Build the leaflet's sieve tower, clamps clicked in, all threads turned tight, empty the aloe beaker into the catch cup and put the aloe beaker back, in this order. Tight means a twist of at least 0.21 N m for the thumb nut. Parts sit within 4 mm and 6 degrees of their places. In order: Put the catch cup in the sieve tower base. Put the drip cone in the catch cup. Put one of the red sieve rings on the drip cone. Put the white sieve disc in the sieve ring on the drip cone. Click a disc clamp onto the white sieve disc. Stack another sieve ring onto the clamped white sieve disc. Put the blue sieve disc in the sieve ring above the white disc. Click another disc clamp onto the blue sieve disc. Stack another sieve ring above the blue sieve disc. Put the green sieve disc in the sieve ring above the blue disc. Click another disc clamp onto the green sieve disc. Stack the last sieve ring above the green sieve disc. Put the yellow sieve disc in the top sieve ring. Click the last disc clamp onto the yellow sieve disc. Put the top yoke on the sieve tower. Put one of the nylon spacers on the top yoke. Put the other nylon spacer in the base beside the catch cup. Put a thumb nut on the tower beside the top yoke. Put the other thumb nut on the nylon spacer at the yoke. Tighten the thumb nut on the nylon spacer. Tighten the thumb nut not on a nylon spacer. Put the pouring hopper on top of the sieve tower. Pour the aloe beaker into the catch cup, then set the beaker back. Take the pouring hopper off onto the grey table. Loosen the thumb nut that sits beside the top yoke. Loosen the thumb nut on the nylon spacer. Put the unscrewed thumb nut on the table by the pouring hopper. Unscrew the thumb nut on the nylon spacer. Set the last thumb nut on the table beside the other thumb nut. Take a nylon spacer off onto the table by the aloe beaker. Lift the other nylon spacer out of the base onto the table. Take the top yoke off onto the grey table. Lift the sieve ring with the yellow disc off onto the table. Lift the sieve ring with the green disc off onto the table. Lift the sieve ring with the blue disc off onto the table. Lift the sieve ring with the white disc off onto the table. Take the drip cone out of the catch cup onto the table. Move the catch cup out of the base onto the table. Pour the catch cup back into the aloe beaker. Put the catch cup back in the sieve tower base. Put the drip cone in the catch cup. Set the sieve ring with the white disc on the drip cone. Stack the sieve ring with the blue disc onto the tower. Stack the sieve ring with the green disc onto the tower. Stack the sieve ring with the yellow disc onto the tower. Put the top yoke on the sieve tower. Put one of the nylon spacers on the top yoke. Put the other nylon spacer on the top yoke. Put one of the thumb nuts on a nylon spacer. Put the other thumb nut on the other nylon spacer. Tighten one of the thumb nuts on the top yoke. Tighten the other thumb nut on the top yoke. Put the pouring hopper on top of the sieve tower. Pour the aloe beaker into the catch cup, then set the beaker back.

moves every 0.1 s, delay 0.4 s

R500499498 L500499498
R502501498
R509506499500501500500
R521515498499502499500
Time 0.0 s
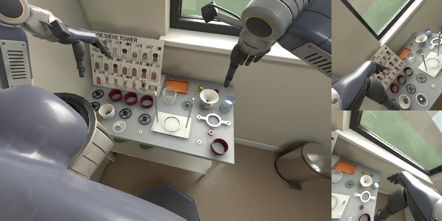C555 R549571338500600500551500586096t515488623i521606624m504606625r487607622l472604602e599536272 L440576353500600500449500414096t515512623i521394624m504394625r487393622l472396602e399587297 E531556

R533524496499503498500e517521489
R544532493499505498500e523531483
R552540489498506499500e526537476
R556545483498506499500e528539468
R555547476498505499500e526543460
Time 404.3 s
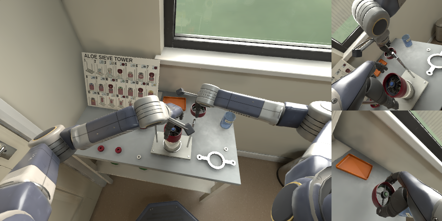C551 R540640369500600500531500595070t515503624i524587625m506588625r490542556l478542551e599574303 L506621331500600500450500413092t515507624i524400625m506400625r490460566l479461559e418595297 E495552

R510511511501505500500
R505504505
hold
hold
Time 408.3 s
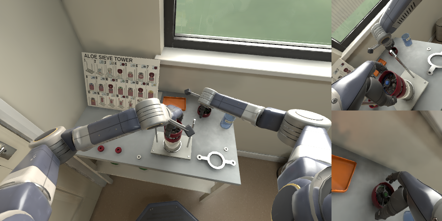C551 R553659383500600500549500587092t515493624i524600625m506600625r490541564l478540558e592584305 L506623331500600500451500413070t515496625i524410625m506410626r490460558l479460553e418596296 E495552

R492468491500494500500e510484499 L481501537500504500500t499489500i500505500r499499499
R483467484500489500500e512484497 L474504532500509500500
R474469476500487500500e510486497 L467509521501511499500
R468474470500486500500e507489498 L462514510501511499500
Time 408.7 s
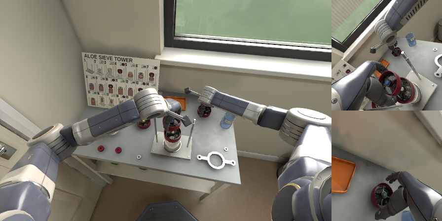C551 R552655383500600500549500587092t515493624i524600625m506600625r490541566l478540559e593583305 L504622340499600499451499413070t515496625i524410625m506410626r490459557l478459551e418594297 E495552

R465477467500485500500e504491500 L460520499501511500500
R465479466500485500500e501492502 L461524493500511500500
R466479467500485500500e500491503 L465526488500511500500
R466478467499485500500e498490505 L469528484500512500500
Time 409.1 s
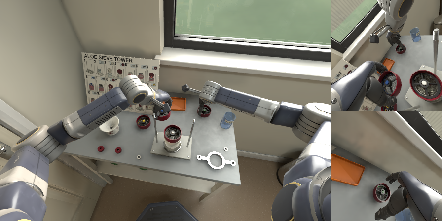C551 R544642375500600500534500594092t515493624i524600625m506600625r490541566l479539560e598576303 L492626352500600499440499420070t514495625i524410625m506410626r490458556l478458551e411593294 E495552

R467478467499485500500e497491506 L472531481500512500500
R467479466500485500500e496492507 L473532480500511500500t501490500r500499500
R467484463500485500500e492493509 L475531480500511500500
R469490461499486500500e490498509 L477528481500511501500
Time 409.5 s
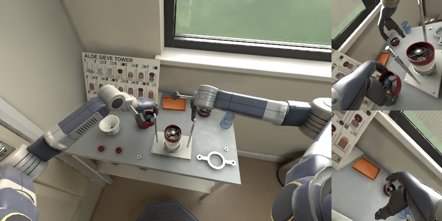C551 R529633360500600501512499599092t515493624i524600625m506600625r490541566l479539560e600572304 L476636349500600500427500431070t514495625i524410625m506410626r490458556l478458551e401598282 E495552

R472501461499490501500e487505509 L482521485500507501500
R477509464500495501500e483509510 L489514490500503500500
R484510473e485511508 L495507494
R491507482
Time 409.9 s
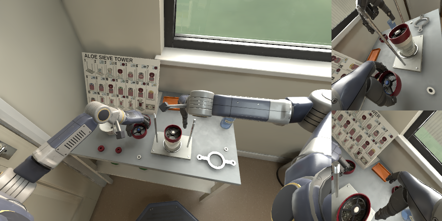C551 R515625345501600501489499599092t515493624i524600625m506600625r490541566l479539560e597568307 L465650341500600500417500445070t514496625i524411625m506410626r490457556l478458551e396603268 E495552

R496504491
hold
hold
hold
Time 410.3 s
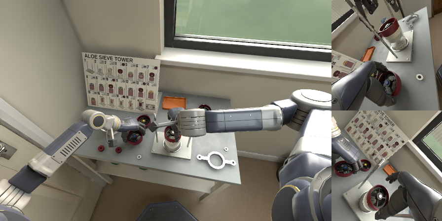C551 R507628332500600501482499598092t515493624i524600625m506600625r490541566l479539560e591571311 L460655337500600500414500449070t515496625i524411625m506410626r490457556l478458551e395606261 E495552

hold
hold
hold
R501500499
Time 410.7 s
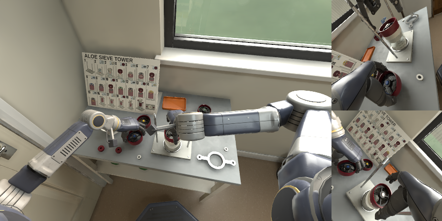C551 R506628331500600500482499598092t515493624i524600625m506600625r490541566l479539560e589573311 L460655337500600500414500449070t515496625i524411625m506410626r490457556l478458551e395606261 E495552

hold
R501500499
Lt502489500m500505499
hold
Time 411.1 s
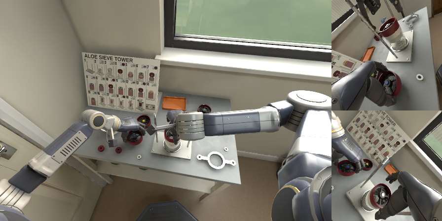C551 R506628331500600500482500598092t515493624i524600625m506600625r490541566l479539560e589573311 L460655337500600500414500449070t515496625i524411625m506410626r490457556l478458551e395606261 E495552

R500500499 L500500499
R500506499 L500504499500501500500
R500512500 L500509499
R501513500 L501511499
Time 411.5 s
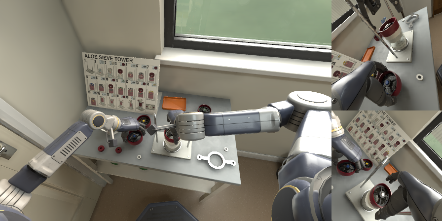C551 R506629331500600500482499598092t515493624i524600625m506600625r490541566l479539560e590573311 L460655337500600500414500449070t515496625i524411625m506410625r490457556l478458551e395606261 E495552

R501511500 L501509499t499490500
R500507499 L500505499
R500502499
hold
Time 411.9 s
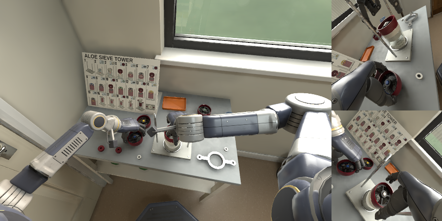C551 R506632331500600500482500598092t515493624i524600625m506600625r490541566l479539560e590574311 L460658337500600500414500449070t516495625i524410625m506410625r490457556l478458551e395606261 E495552

hold
Rt500509500i500491500m500492500 Lt500495500i500503500m500503500
R500500500t500512500i500488500m500488500 L500499499t501500500i500501500m500501500
Rt500512500i500489500m500488500 L500497499t500501500i500498500m500498500
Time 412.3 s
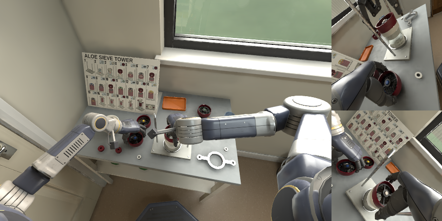C551 R506635331500600500482499598092t515493624i524600625m506600625r490541566l479539560e590576310 L460660337500600500414500449070t515496625i524410625m506410625r490457556l478458551e396607261 E495552

Rt500503500i500499500m500498500 L500495499t500502500i500497500m500497500
Rt500507501i499497501m500497500r500500498l500501498 Lt500503500i500495500m500496500
Rt501512500i499495500m500495499r500500497l501500497 Lt500507500i500492500m500492500r500501502l500501501
Lt500508500i500492500m500492500r500502504l500501504
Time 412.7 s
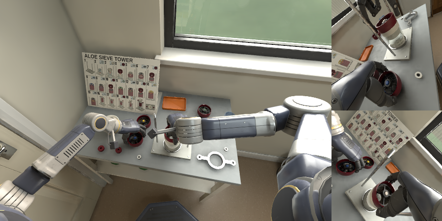C551 R506635331500600500482499598073t515503625i524591625m506591625r490541566l479539560e590576310 L460660337500600500414500449072t516497624i524410625m506410625r490457556l478458551e396607261 E495552

Rm500494500r500500497l501500497 Lr500501503l500501503
R500498499t500511500i500494500m500494500r500500497 Lr500501506l501501505
R500496499l500500498 L501497499l501501504
R500495499r500500497l500500498 L501485499r500501505l501501504e495493505
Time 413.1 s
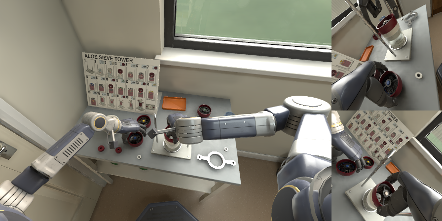C551 R506635331500600500482499598070t515505625i524589626m506590625r490540564l479539558e590576310 L460659337500600500414500449084t515502624i524403625m506404625r490458557l478459552e396607261 E495552

R501494499e500493502 L501471500r500500502e492488509
R501493499r500500497l500501498 L504458502r500500502e492484514
R500493499 L508451505500499500500l500500501e493481520
R500492499 L511448507500497500500e495479524
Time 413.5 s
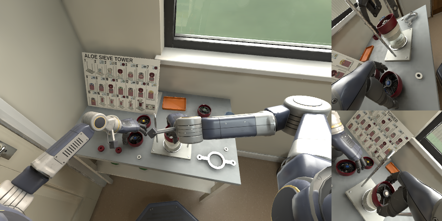C551 R506634331500600500482500598070t515505624i524589625m506590625r491540561l479539555e590576310 L460658337500600500414500449092t515506624i524399625m506400625r490459563l478461557e396607261 E495552

R501491500500499500500r499501498l500501498 L512448507500494500500e497478525
R503491506500497500500 L514449507500492500500e499477526
R506492513500495500500 L517450505500491500500e502476528
R510491524500492500500r500502499l500501499 L524455501500491500500
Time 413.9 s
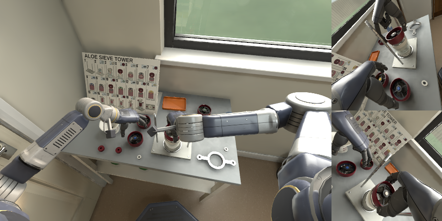C551 R506631331500600500482500598070t515505624i524589625m506590625r491540558l479540553e590574311 L463639339500600500414500448092t515507624i524399625m506400625r490459566l478461559e392600267 E495552

R513488533500488500500 L531463495500491500500
R515488535500487500500 L536476488500492500500
R515489534501488500500e513484491 L539488483500492500500
R514494532501488500500e510486493 L540499479500492500500
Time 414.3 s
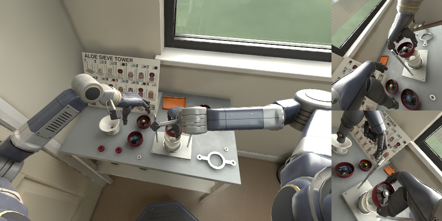C551 R508628336500600500477500597070t515505624i524589625m506590625r490541556l478541551e592570310 L469617342500600500421500438092t515507624i524399625m506400625r490459566l478461560e391590278 E495552

R514500531500488501500e507493494 L539507476500492500500
R514508528500489501500e504499496 L540514476500491500500
R514514525501490500500e503503497 L539519478500491500500
R514519521501490500500e501507498 L533525484500492499500
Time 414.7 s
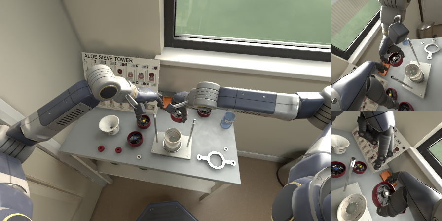C551 R514623351500600500459500591070t515505624i524589625m506590625r490543556l478542550e600563306 L485608337499600500430499429092t515507624i524399625m506400625r490459566l478461560e397584289 E495552

R512523516501490500500 L523532491500492499500
R511525512501490500500 L510537501500493500500
R510526509500490500500 L500538509500493500500e502516491
R510527505500490500500 L496530510500494500500e499512492
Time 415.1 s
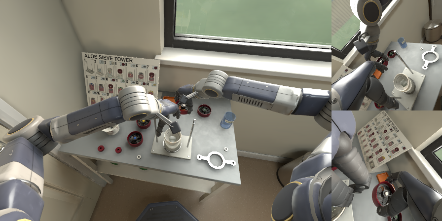C551 R520628363500600500445500583070t515505624i524589625m506590625r490543556l478542550e602561304 L502615328499600500439499421092t515507624i524399625m506400625r490459566l478461560e410586298 E495552

R510528498501489499500 L496520506501496500500e499509494
R510530488501490499500 L498509502
R508530480501491500500
R506523481e505513489
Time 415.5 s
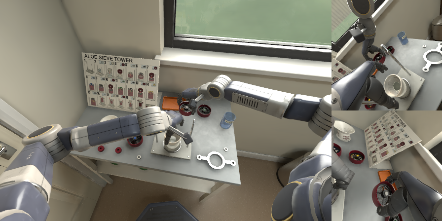C551 R524639369499600500433500574070t515505624i524589625m506590625r490543556l478542550e602567303 L506631329499600499448499414092t515507624i524399625m506400625r490459566l478461560e415593297 E495552

R503515485500498500500
R501507492
hold
hold
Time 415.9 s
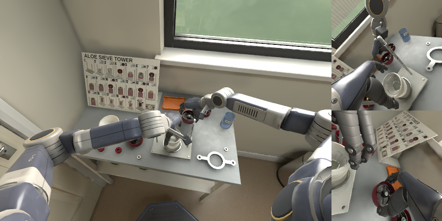C551 R529652364499600500423499564070t515505624i524589625m506590625r490543556l478542550e603576298 L505635331499600500450500413092t515507624i524399625m506400625r490459566l478461560e415595295 E495552

hold
hold
hold
hold
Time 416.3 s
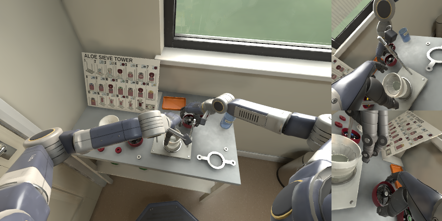C551 R529655361499600500423500563070t515505624i524589625m506590625r490543556l478542550e605578296 L505635331499600500450500413092t515507624i524399625m506400625r490459566l478461560e415595295 E495552

R499499499
hold
hold
R499504498t499511500 L500507499
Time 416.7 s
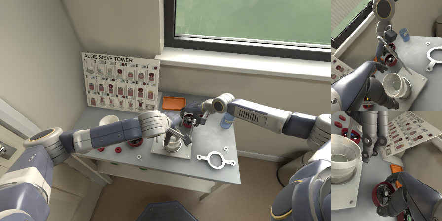C551 R529655361500600500423500563070t515505624i524589625m506590625r490543556l478542550e605578296 L505635331499600500450500413092t515507624i524399625m506400625r490459566l478461560e415595295 E495552

R499509498 L501513499
R499511499 L501514500
R499509499 L500511500
R499505499 L500507499
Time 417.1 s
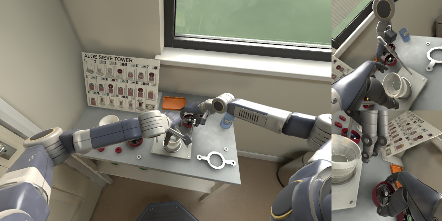C551 R529655361500600500423500563070t515505624i524589625m506590625r490543556l478542550e604578296 L505635331499600500450500413092t515507624i524399625m506400625r490459566l478461560e415595295 E495552

hold
hold
L499499499
R500500499
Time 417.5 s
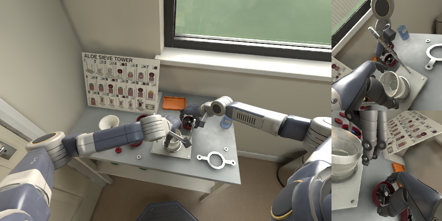C551 R529660361499600500423500563069t514505624i524589625m506590625r490543556l478542550e603581296 L506641331499600500450500413092t515507624i524399625m506400625r490459566l478461560e416598293 E495552

hold
Rt501505500i500497500m500497500 Lt500491500i500509500m500509500
Rt500499500i500499500m500499500 L500500499t500488500i500512500m500512500
R499498499t500499500i500502500m500502500 Lt499489500i500511500m500511500
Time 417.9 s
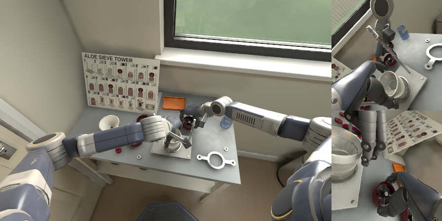C551 R529660361500600500423500563069t514505624i524589625m506590625r490543556l478542550e603581296 L506641331499600500450500413092t515507624i524399625m506400625r490459566l478461560e416598293 E495552

R499496499t500498500i500503500m500503500 Lt500496500i500501500m500502500
R499490499t500497500i500505500m500505500 L499500499t500492500i499503500m500504500r500500497l501500498
R500482499t500493500i500508500m500508500r500499502l500499501 Lt501488500i499504500m500505499
R503480498500501500500t501492500i500508500m500508500r500497503l501498505e505486501 L499499499t500489500i499505500r500500497l501499497
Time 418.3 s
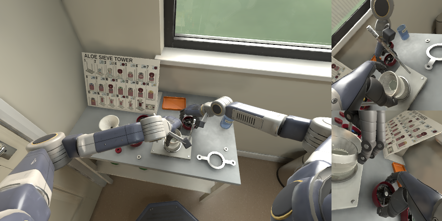C551 R529660361500600500423500563071t514503624i524589625m506590625r490543556l478542550e603581296 L506641331499600500450500413073t516497625i524409625m506409625r490459566l478461560e416598293 E495552

R507483496500504500500t501494500r500498506l500499504e508486497 L499497499t500488500i500507500m500508499r500500497l501499497
R516483493500508500500r500499504l501498504 L500495499m500508500
R527479488500512500500r500500503l500499504 L500493499r500500497l500500498
R531476482500514500500i499500500r500500502l501499504 L500492499t500487500m500507500r500500497l500500498
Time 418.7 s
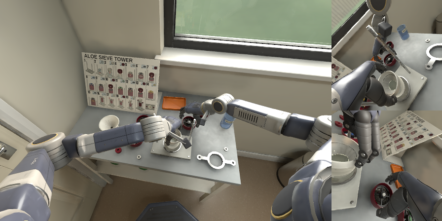C551 R529655361500600500423500563084t514498624i524596625m506597625r490542557l478541551e604579296 L506641331499600500450500413070t516495624i524410625m506410625r490459563l479461558e416598293 E495552

R527475477500515499500r500500502 L500491499
R519476473500514499500r500500502 L499490499r500499497l500499498e499493504
R511477470500514500500r500500502l500500501 L498489499
R507478467499514500500r500500502 L499488499
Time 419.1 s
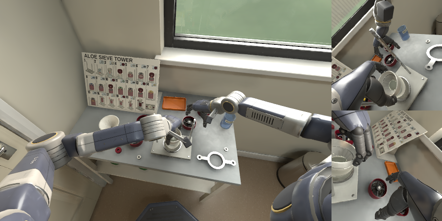C551 R539646357499600500432499574092t515494624i524600625m506600625r490540562l478539557e611572290 L506639331499600500450500413069t515495624i524411625m506411625r490459560l479460555e416598293 E495552

R506477465499514500500r500500502 L500487499r500499498l500499498
R507479469500512500500e507496475 L501488503500501500500
R505485477500509500500e504497483 L503490509500502499500
R503492487499505499500 L506492522500504500500
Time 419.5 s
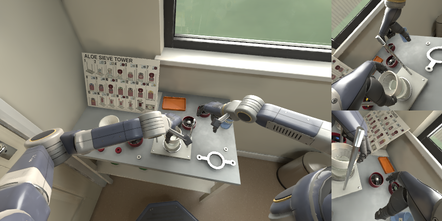C551 R546637346500600501450499587092t515493624i523600625m506600625r490540564l479539559e619569276 L506635331499600500450500413069t515495624i524411625m506411625r490459557l478459553e416596295 E495552

R500497495 L509493536500507500500
L508499545500509500500e509484513
R499500499 L503510547500510499500e508488510
L496521543500510499500
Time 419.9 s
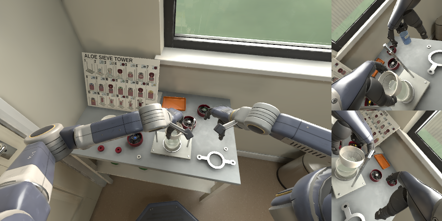C551 R549629335500600501465499594092t515493624i523600625m506600625r490540566l479539559e622568265 L507630335500600500448500414069t515495624i524411625m506411625r490458556l478458551e416593298 E495552

L488530535501510499500
L484535526501510499500
L481538520501509500500
L483533515501507500500
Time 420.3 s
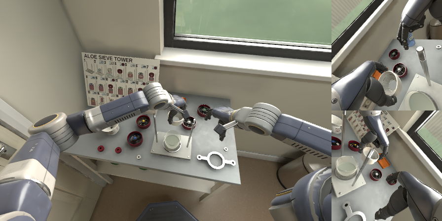C551 R549629334501600500465500594092t515493624i523600625m506600625r490540566l479539559e622568264 L510633353499600499437499422069t515495624i524411625m506411625r490458556l478458551e420587302 E495552

L487523510501505500500
L492513505500503500500t502487500r499499500
L497505501
hold
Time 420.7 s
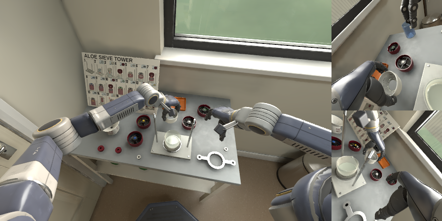C551 R549628334501600500465500594092t515493624i523600625m506600625r490540566l479539559e623567264 L503648365499600500427499432069t515495624i524411625m506411625r490458556l478458551e422591301 E495552

L499499498501500500500
hold
hold
hold
